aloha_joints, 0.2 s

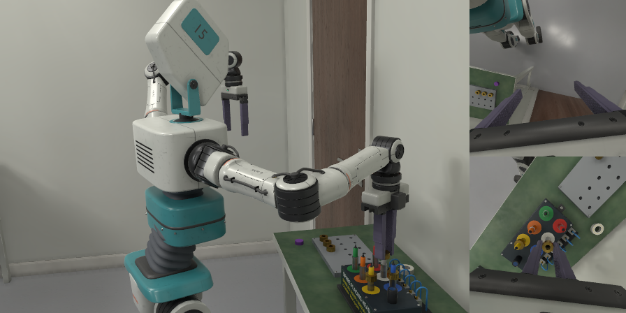R joints 60 86 -52 102 -90 99 -87, 377 -493 137, -1 0 -100, 98 20 -1, 26. L joints -21 133 50 107 134 -95 46, 360 255 343, 0 0 -100, 0 100 0, 128. Torso joints 383. Base. Camera -417 -1294 652, 43 87 -23, 89 -45 -5
[-0.370, 2.317, 0.876, 1.869, 2.339, -1.665, 0.802, 1.00, 1.048, 1.508, -0.902, 1.781, -1.574, 1.727, -1.511, 0.20, 0.383, 0.000, 0.000, 0.000]

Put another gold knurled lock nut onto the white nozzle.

[-0.370, 2.317, 0.876, 1.869, 2.339, -1.665, 0.802, 1.00, 1.035, 1.511, -0.909, 1.783, -1.577, 1.707, -1.511, 0.16, 0.383, 0.000, 0.000, 0.000]
